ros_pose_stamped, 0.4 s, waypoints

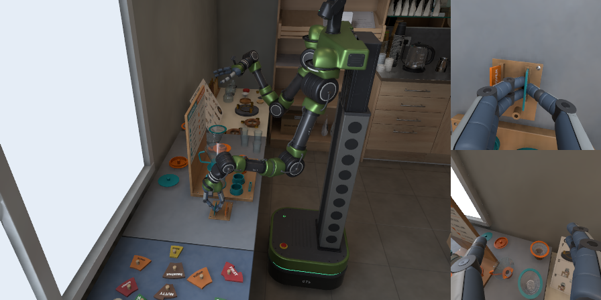R 597 -219 397, 85 40 -34, 42 -91 0, 126, tips 0 -75 146, 12 74 147, -12 74 147. L 496 484 37, -11 12 -99, 99 2 -11, 0, tips 0 8 145, 12 -8 146, -12 -7 147. Base. Camera 248 1663 1075, 14 -84 -52, -99 -16 -1
right_pose: {position: {x: 0.5968, y: -0.2189, z: 0.3972}, orientation: {x: -0.800, y: -0.176, z: -0.560, w: 0.124}}
right_gripper: {position: 0.1261}
right_thumb: {thumb_x: 0.0000, thumb_y: -0.0749, thumb_z: 0.1456}
right_index: {index_x: 0.0115, index_y: 0.0737, index_z: 0.1467}
right_middle: {middle_x: -0.0115, middle_y: 0.0737, middle_z: 0.1467}
left_pose: {position: {x: 0.4962, y: 0.4842, z: 0.0365}, orientation: {x: -0.698, y: -0.711, z: -0.003, w: 0.082}}
left_gripper: {position: 0.0000}
left_thumb: {thumb_x: 0.0000, thumb_y: 0.0075, thumb_z: 0.1447}
left_index: {index_x: 0.0115, index_y: -0.0077, index_z: 0.1460}
left_middle: {middle_x: -0.0115, middle_y: -0.0073, middle_z: 0.1467}
base: {forward: 0.0000, left: 0.0000, turn_left: 0.000}

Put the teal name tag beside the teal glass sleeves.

right_pose: {position: {x: 0.5969, y: -0.2190, z: 0.3971}, orientation: {x: -0.799, y: -0.176, z: -0.561, w: 0.124}}
right_thumb: {thumb_x: 0.0000, thumb_y: -0.0748, thumb_z: 0.1456}
left_pose: {position: {x: 0.4946, y: 0.4786, z: 0.0548}, orientation: {x: -0.698, y: -0.711, z: -0.003, w: 0.082}}
left_thumb: {thumb_x: 0.0000, thumb_y: -0.0036, thumb_z: 0.1396}
left_index: {index_x: 0.0115, index_y: 0.0013, index_z: 0.1420}
left_middle: {middle_x: -0.0115, middle_y: 0.0034, middle_z: 0.1419}
base: {forward: 0.0001, left: 0.0000, turn_left: 0.000}
